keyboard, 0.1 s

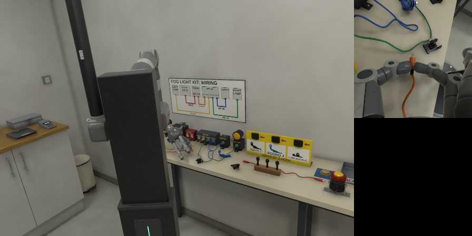R 13 689 1424, 64 68 -36, -33 -19 -93, 4, tips 0 -16 158, 30 105 171, 0 12 160, -30 105 172. Base. Camera 733, -3 31 95, 99 10 0

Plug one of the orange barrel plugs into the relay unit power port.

> d6 r2 w13 k2 q7 x4 index 0 -1 0
